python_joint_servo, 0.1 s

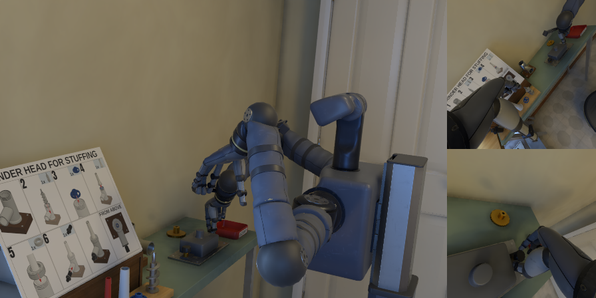R joints 109 23 -114 114 -107 95 -44, 496 -114 48, 1 0 -100, 68 -73 0, 13, tips 15 26 124, 15 66 126, 6 43 73, -10 40 65, -22 38 59. L joints 97 98 -30 128 123 -105 24, 251 351 316, 0 0 -100, -94 34 0, 96, tips 15 12 123, 21 -106 124, 4 -106 125, -13 -107 122, -28 -104 102. Torso joints 619. Base. Camera -262 1520 669, 40 -90 -19, -91 -42 7
right.servo_j([1.902, 0.401, -1.987, 1.986, -1.864, 1.650, -0.762])
right.gripper.move(0.013)
right.move_thumb(0.015, 0.026, 0.124)
right.move_index(0.015, 0.066, 0.126)
right.move_middle(0.006, 0.043, 0.073)
right.move_ring(-0.010, 0.040, 0.065)
right.move_little(-0.022, 0.038, 0.059)
left.servo_j([1.698, 1.706, -0.531, 2.227, 2.153, -1.830, 0.411])
left.gripper.move(0.096)
left.move_thumb(0.015, 0.012, 0.123)
left.move_index(0.021, -0.106, 0.124)
left.move_middle(0.004, -0.106, 0.125)
left.move_ring(-0.013, -0.107, 0.122)
left.move_little(-0.028, -0.104, 0.102)
torso.move(0.619)
base.move(0.000, 0.000, 0.000)

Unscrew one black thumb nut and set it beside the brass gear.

right.servo_j([1.937, 0.486, -2.030, 2.084, -1.993, 1.486, -1.003])
right.gripper.move(0.000)
right.move_thumb(0.016, 0.040, 0.121)
right.move_index(0.017, 0.055, 0.122)
right.move_middle(0.006, 0.044, 0.071)
right.move_ring(-0.010, 0.040, 0.063)
right.move_little(-0.021, 0.039, 0.057)
left.servo_j([1.699, 1.709, -0.532, 2.230, 2.155, -1.826, 0.412])
torso.move(0.620)
